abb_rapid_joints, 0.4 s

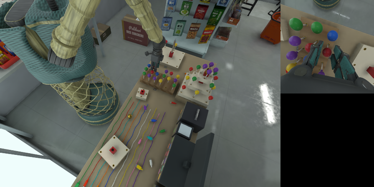R joints 145 4 11 118 -21 -30 57, 648 -155 920, 0 -1 -100, 53 85 -1, 35. Torso joints 602. Base. Camera 456 -845 1704, 6 51 -86, 100 -9 2
MoveAbsJ [144.7,3.8,11.0,117.6,-20.5,-29.6,56.5], vmax, fine, tool0;
g_MoveTo 34.9;
Set_torso [601.6];
Set_base [0.0,0.0,0.0];

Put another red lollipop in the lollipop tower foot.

MoveAbsJ [144.6,3.8,11.0,117.5,-20.5,-29.6,56.5], vmax, fine, tool0;
g_MoveTo 19.9;
Set_base [-0.1,0.0,0.0];
